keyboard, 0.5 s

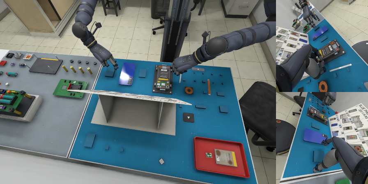R -203 587 527, 1 100 0, 84 -1 -55, 94, tips 15 -8 124, 24 101 126, 6 102 125, -10 40 66, -21 39 60. L 184 571 440, 1 100 3, 99 0 -10, 0, tips 18 -35 106, 19 -54 108, 7 -44 67, -10 -41 61, -22 -40 55. Base. Camera 649, -5 87 49, 100 5 0

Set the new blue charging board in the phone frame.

L> a56 f26 w75 k1 e2
